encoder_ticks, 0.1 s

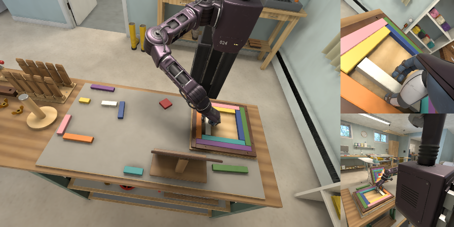R joints 85 39 -106 93 114 -43 -50, 477 -57 41, -1 -1 -100, 2 100 -1, 33, tips 13 17 105, 20 62 106, 5 61 105, -9 34 51, -18 33 47. Torso joints 646. Base. Camera 922 -235 665, -59 -1 -81, -13 99 9
3015,2497,842,3108,3346,1554,1478,33,13,17,105,20,62,106,5,61,105,-9,34,51,-18,33,47,646,0,0,2048

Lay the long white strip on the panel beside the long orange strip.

3065,2456,796,3115,3285,1521,1564,33,13,17,105,20,63,106,5,61,105,-9,34,52,-18,33,48,646,0,0,2048
